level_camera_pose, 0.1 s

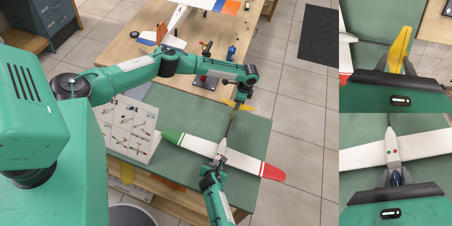R 217 1044 448, 28 70 66, 92 0 -39, 37. L 342 939 731, 0 100 0, 39 0 92, 47. Base. Camera 1065, 0 81 58, 100 0 0
R554761362528570566592500461037 L586735433500600500539500592047 B500500500

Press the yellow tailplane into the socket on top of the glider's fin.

R554761362528570566592500461026 L585735433500600500539500592036
